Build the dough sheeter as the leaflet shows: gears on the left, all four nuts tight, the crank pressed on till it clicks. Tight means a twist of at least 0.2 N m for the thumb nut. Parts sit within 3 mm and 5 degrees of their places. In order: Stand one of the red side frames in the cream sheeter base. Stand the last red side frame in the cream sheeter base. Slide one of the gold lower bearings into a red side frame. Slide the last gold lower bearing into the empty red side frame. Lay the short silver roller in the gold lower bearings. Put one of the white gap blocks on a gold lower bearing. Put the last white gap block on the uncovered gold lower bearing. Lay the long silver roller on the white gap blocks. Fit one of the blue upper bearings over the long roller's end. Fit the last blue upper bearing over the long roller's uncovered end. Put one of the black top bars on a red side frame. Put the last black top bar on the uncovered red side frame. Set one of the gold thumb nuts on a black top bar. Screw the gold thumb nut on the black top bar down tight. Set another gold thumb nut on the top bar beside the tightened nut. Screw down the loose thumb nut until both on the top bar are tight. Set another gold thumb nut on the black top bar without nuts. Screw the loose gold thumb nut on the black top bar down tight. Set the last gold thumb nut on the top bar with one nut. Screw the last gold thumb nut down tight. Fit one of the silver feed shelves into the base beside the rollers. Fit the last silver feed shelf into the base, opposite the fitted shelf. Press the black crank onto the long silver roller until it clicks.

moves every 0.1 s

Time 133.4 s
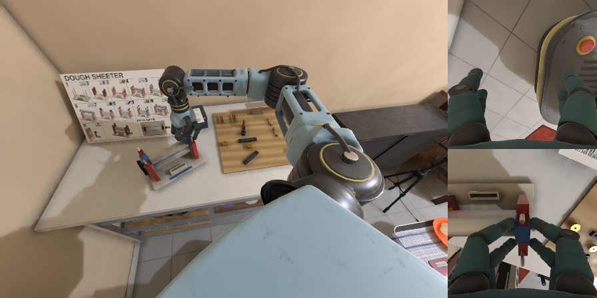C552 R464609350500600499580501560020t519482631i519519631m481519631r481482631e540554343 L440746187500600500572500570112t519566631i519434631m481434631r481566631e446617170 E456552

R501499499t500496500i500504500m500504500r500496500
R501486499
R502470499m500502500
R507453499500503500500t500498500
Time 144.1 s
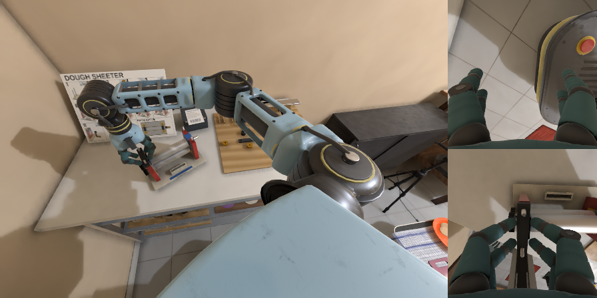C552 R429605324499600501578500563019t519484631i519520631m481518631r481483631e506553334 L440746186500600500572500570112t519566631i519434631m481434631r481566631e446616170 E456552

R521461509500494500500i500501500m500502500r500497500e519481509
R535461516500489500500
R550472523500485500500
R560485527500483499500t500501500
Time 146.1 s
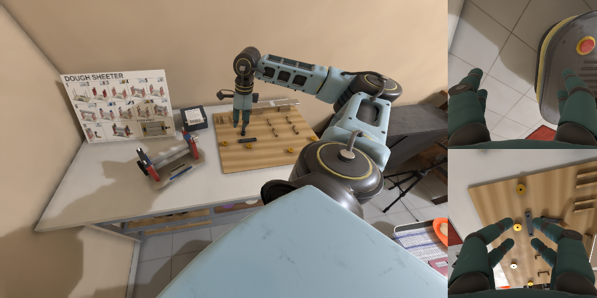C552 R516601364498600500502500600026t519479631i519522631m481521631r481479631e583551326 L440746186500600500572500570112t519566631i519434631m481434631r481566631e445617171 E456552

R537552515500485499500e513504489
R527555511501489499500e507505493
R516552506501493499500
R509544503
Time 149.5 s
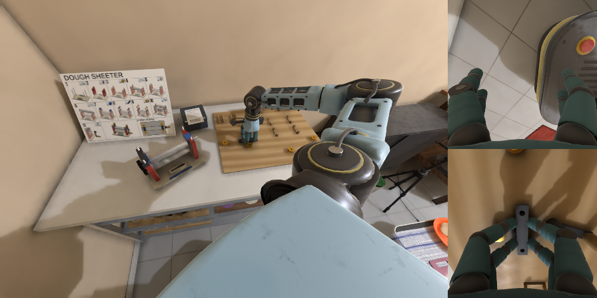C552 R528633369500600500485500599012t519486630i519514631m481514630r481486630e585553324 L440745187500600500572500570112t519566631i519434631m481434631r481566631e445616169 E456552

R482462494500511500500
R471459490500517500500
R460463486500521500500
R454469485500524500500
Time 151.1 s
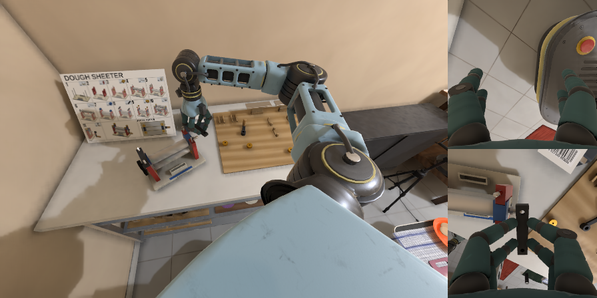C552 R474599353501600500572500570012t519486630i519514631m481514630r481486630e548551342 L440746186500600500572500570112t519566631i519434631m481434631r481566631e446616170 E456552

R467489488500514501500
R477499491500509500500
R487503495
hold
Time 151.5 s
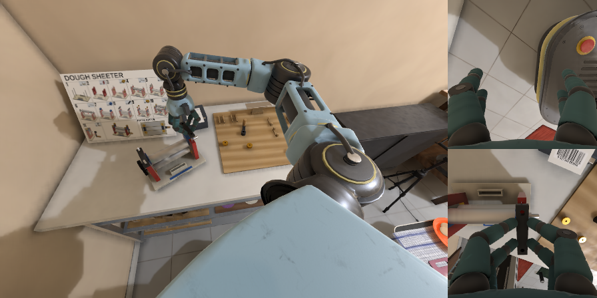C552 R465597350501600500580500560012t519486630i519514631m481514630r481486630e540551343 L440746186500600500572500570112t519566631i519434631m481434631r481566631e446616170 E456552

hold
R500500499
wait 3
R501499499
hold
R502499499
hold
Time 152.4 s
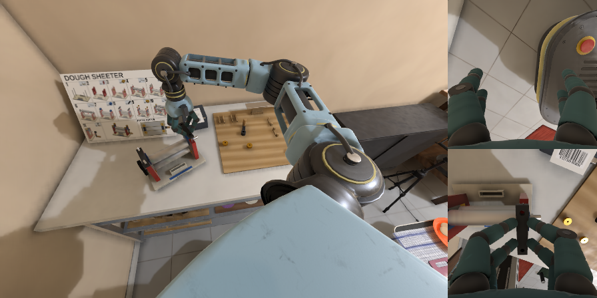C552 R464597350500600500580500560012t519486630i519514631m481514630r481486630e539551343 L440746186500600500572500570112t519566631i519434631m481434631r481566631e446616170 E456552

hold
hold
hold
R501500500501500501500
R501501501
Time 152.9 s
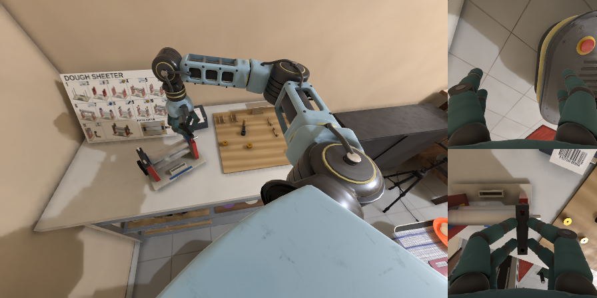C552 R464598350500600500580500560012t519486630i519514631m481514630r481486630e540551343 L440746186500600500572500570112t519566631i519434631m481434631r481566631e446616170 E456552

R501503501
R501505500
R501506499
R501506499
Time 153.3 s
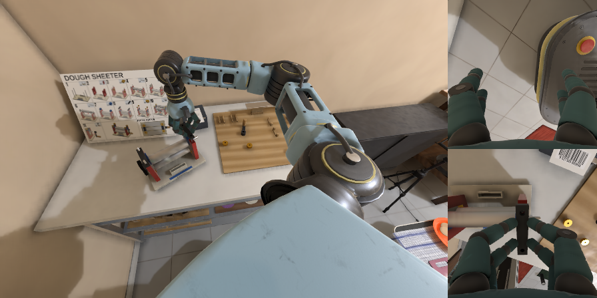C552 R464599350499600501580500560012t519486630i519514631m481514630r481486630e540551343 L440746186500600500572500570112t519566631i519434631m481434631r481566631e446616170 E456552

R501506499
R500506499
R500507499
R500507499
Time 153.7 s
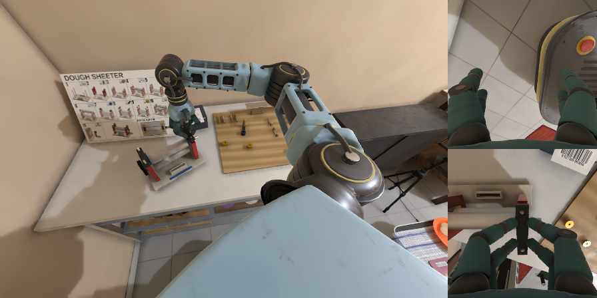C552 R464601350500600501580500560012t519486630i519514631m481514630r481486630e540552343 L440746186500600500572500570112t519566631i519434631m481434631r481566631e446616170 E456552

R501507499
R501507499
R501507499e500499500
R501506499
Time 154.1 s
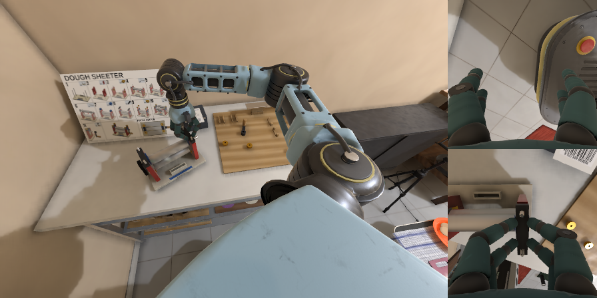C552 R464604350500600501580500560012t519486630i519514631m481514630r481486630e541553343 L440746186500600500572500570112t519566631i519434631m481434631r481566631e446616170 E456552

R500504499
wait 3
Rt500506498i500490496m500491496r500509496
Rt500501500i500501500m500499500r500499500
Rt500498500i500502500m500502500r500498500
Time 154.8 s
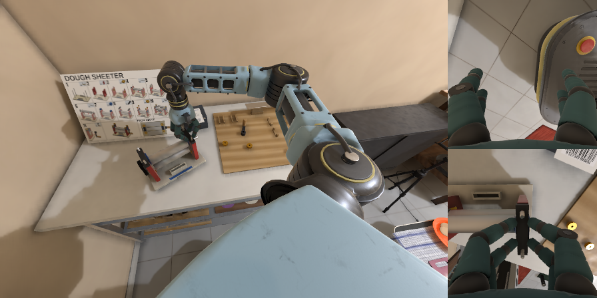C552 R464605350500600501580500560014t519485631i519516631m481515631r481484630e540553343 L440746186500600500572500570112t519566631i519434631m481434631r481566631e446617170 E456552

R501497499t500496500i500504500m500504500r500496500
R503484500500499500500t500496500i500504500m500504500r500496500
R507471501500497500500t500500499i500499500m500500499r500500499
R521469505500491500500t500491500i500509500m500509500r500491500
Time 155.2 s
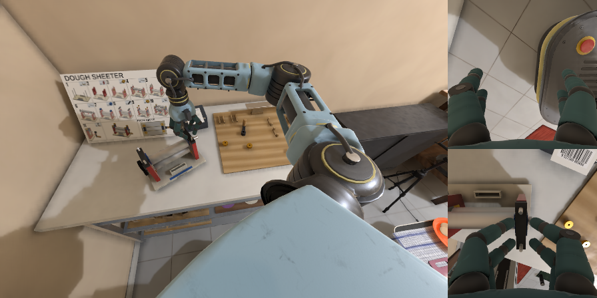C552 R465600351499600501579500561020t519482630i519518631m481518630r481481630e541552343 L440746186500600500572500570112t519566631i519434631m481434631r481566631e446617170 E456552

R536476510500484500500i500509500
R549489514500478500500t500492501m500508501r500492501
R555497516500475500500
R557502516500474500500m500502500
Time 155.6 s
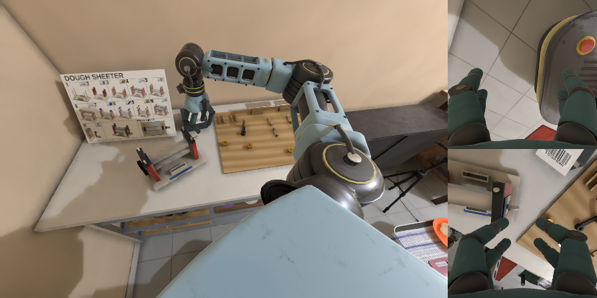C552 R477596354499600501566500575038t519473631i519527631m481527631r481473631e553550341 L440746186500600500572500570112t519566631i519434631m481434631r481566631e446617170 E456552

R557506515500474499500i500501500
R554513515500474499500m500501500r500499500
R551522514500474499500
R544532512500473499500
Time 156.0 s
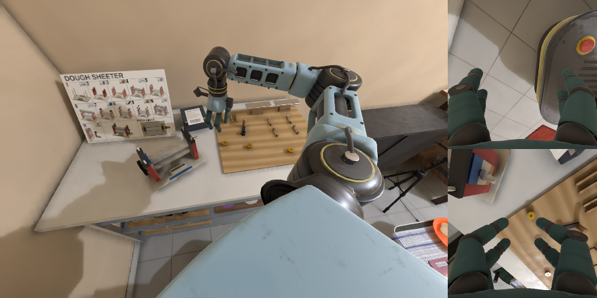C552 R496601360499600500539500592039t519472631i519528631m481528631r481472631e567552336 L440746186500600500572500570112t519566631i519434631m481434631r481566631e445617170 E456552

R538541510500474499500
R529549507500476499500
R521553505500480499500
R513552502500486500500
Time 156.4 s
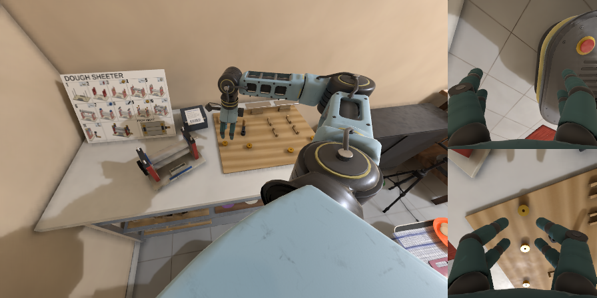C552 R505616363500600499515501599039t519472631i519528631m481528631r481472631e575554332 L440746186500600500572500570112t519566631i519434631m481434631r481566631e445617170 E456552

R507546501
R504531500
R502516499501499500500
R501506499
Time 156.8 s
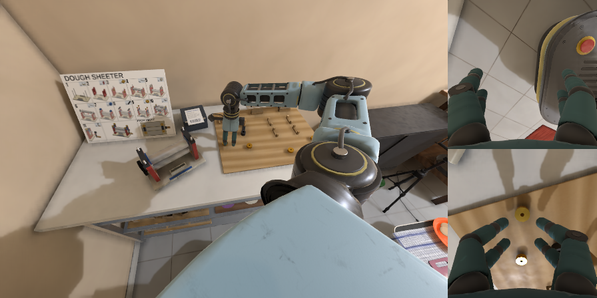C552 R507626363500600499510501599039t519472631i519528631m481528631r481472631e575556332 L440746186500600500572500570112t519566631i519434631m481434631r481566631e445617170 E456552

hold
hold
hold
R498507499
R497515499
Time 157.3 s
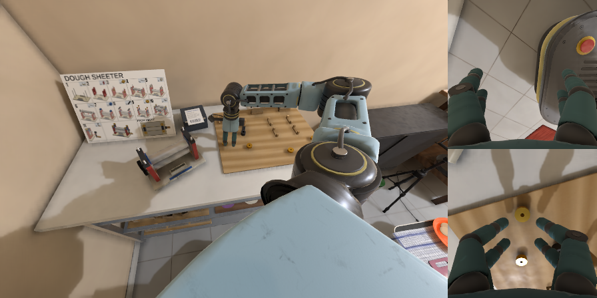C552 R506627363500600500510500599039t519472631i519528631m481528631r481472631e575556332 L440746186500600500572500570112t519566631i519434631m481434631r481566631e445617170 E456552

R497519499
R498518499t500504500i500496500m500496500r500505500
R499512499t500507498i500491498m500490498r500510498
R500506498500501500500t500505500i500496500m500496500r500504500
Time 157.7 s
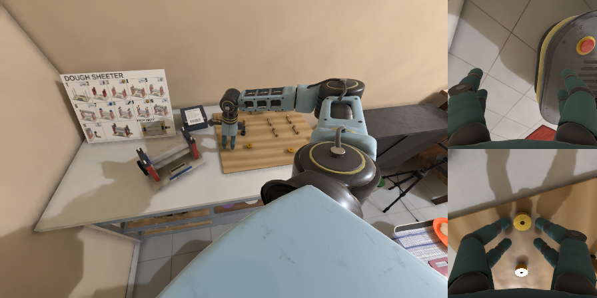C552 R506633363500600500510500599032t519476631i519525631m481524631r481476631e573557333 L440746186500600500572500570112t519566631i519434631m481434631r481566631e445617170 E456552

Rt500505500i500496500m500496500r500504500
R500499499500500500500i500497501m500497501r500503501
R500499499t500505500m500496500r500504500
Rt500505500i500501500m500496500r500504500
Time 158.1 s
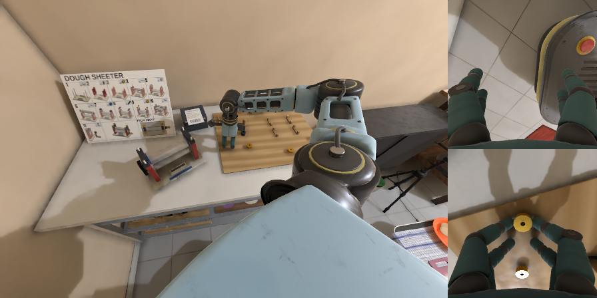C552 R506633363500600500511500599024t519480631i519521631m481520631r481480631e573557333 L440746186500600500572500570112t519566631i519434631m481434631r481566631e445617170 E456552

Rt500499500m500495500r500505500
hold
Rt500498500m500495500r500504500
Rm500495500r500505500
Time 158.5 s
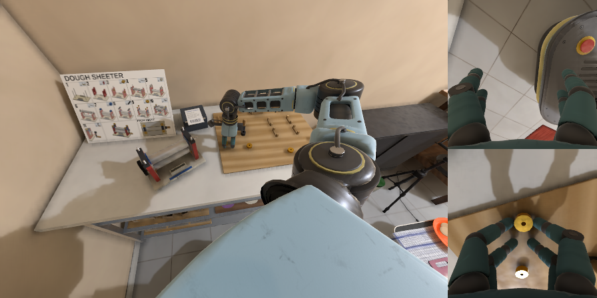C552 R506633363500600500510500599026t519480631i519523631m481515631r481485631e573557333 L440746186500600500572500570112t519566631i519434631m481434631r481566631e445617170 E456552

Rm500495500
Rm500495500r500504500
Rm500495500r500505500
Rm500495500
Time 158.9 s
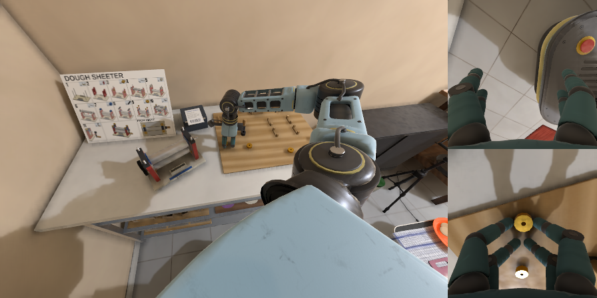C552 R506633363500600500510500599026t519480631i519523631m481509631r481490631e573557333 L440746186500600500572500570112t519566631i519434631m481434631r481566631e445617170 E456552

Rm500495500r500505500
Rt500502499i500498499m500498499r500502499
Rt500512496i500483495m500485492r500515492
Rt500520492i500471488m500474483r500526483
